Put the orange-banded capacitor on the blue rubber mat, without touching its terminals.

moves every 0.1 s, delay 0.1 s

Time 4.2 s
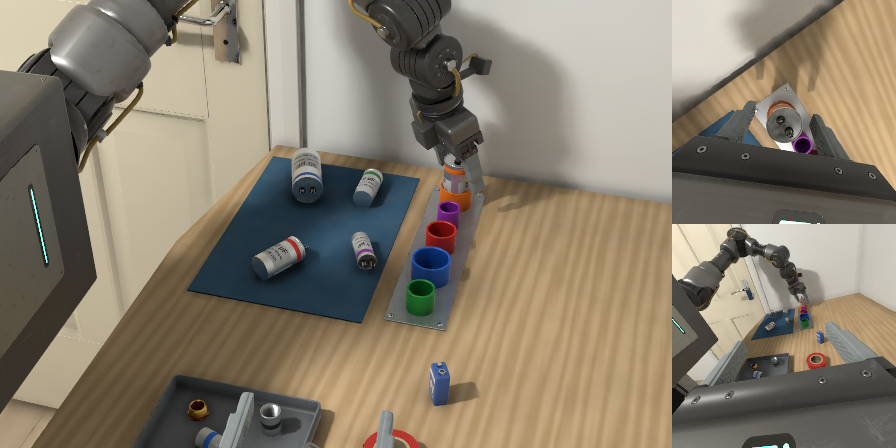C535 R495650403514507599599504486110e435675309 L544690559529595514546499411076e476590568

L500500499500500500460
L500500500500500500460
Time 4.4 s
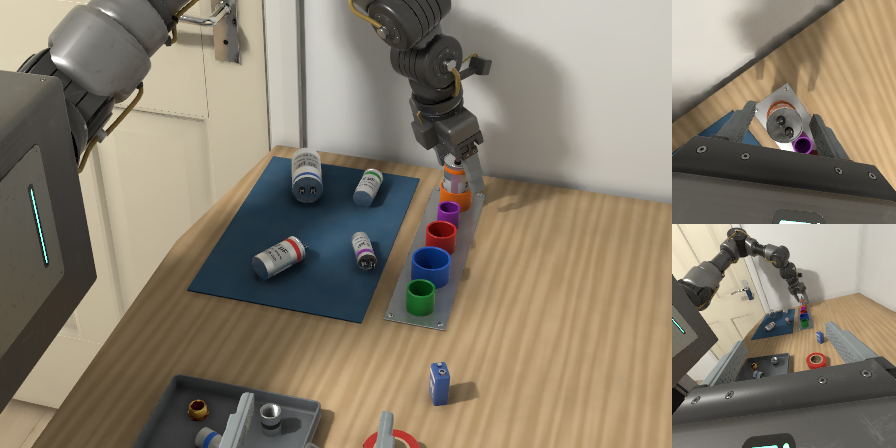C535 R495650403514507599599504486110e435675309 L544690559529595514546499411076e475590569

L500500500500500500460
L500500500500500500460
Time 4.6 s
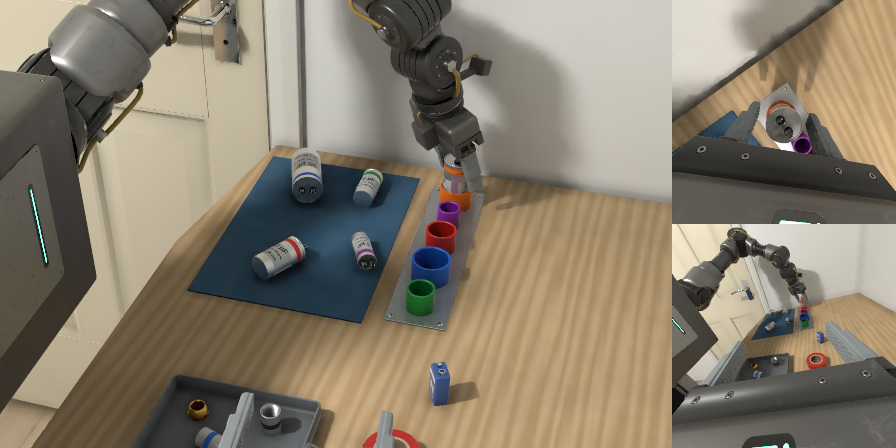C535 R495650403514507599599504486110e435675309 L544690559529595514546499411065e476590568

L499500500500500500460
L499500500500500500490
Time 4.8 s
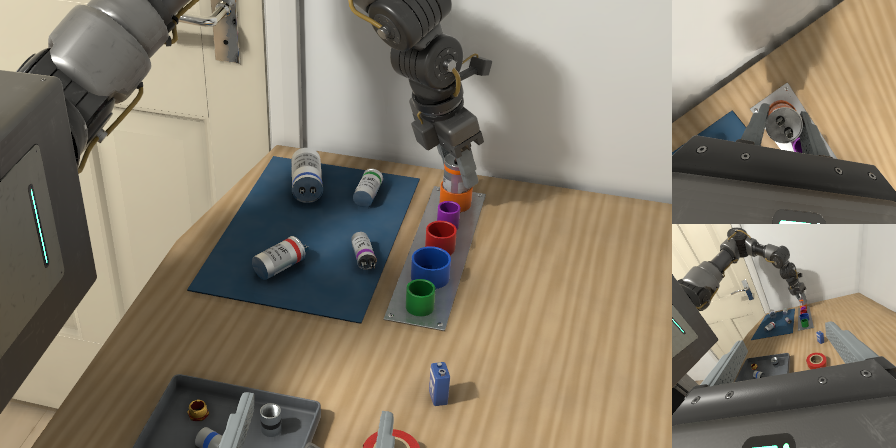C535 R495650403514507599599504486110e435675309 L544690559529595514546499411041e476590568

L500500500500500500490
L500500500500500500490
L500498500
L500492500
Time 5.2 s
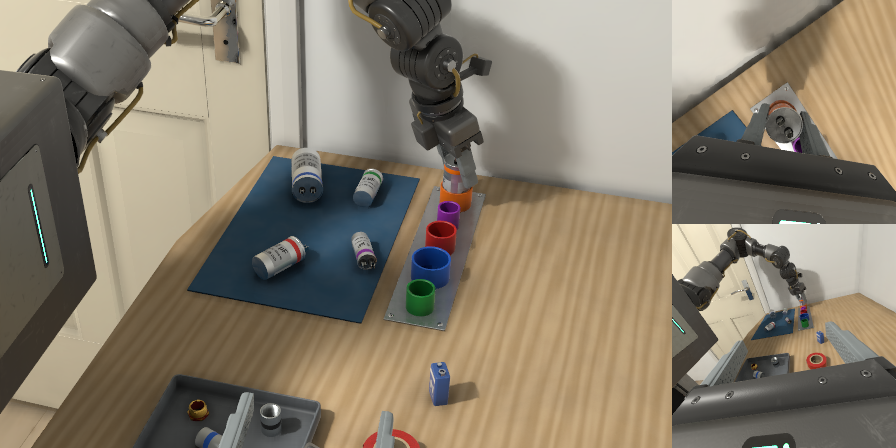C535 R495650403514507599599504486110e435675309 L544690559529595514546499411041e476590568

L500484500
L500478500
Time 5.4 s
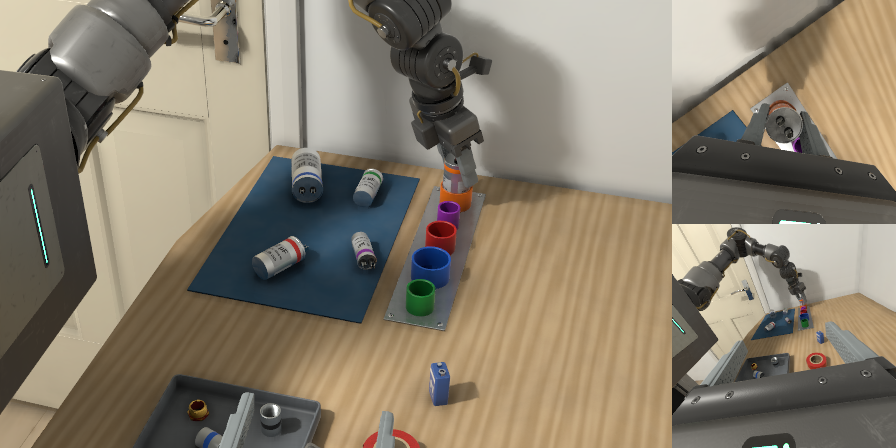C535 R495650403514507599599504486110e435675309 L544690559529595514546499411041e475590568

L499475500
L500477500
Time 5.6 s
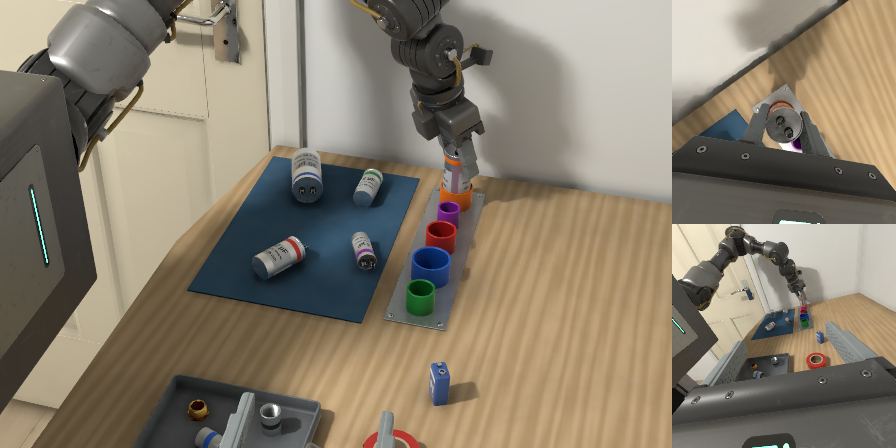C535 R495650403514507599599504486110e435675309 L544685559529595514546499411041e474588568

L500481499
L500489500
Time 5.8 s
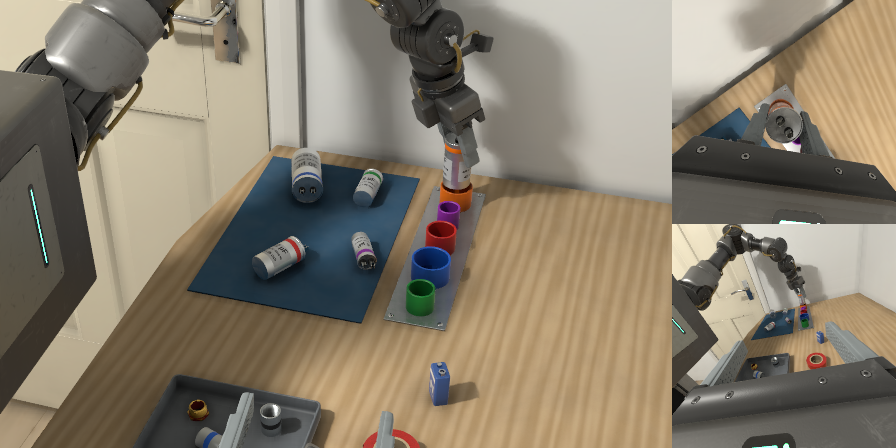C535 R495650403514507599599504486110e435675309 L544681559529595514546499411041e472585568

hold
L500499500
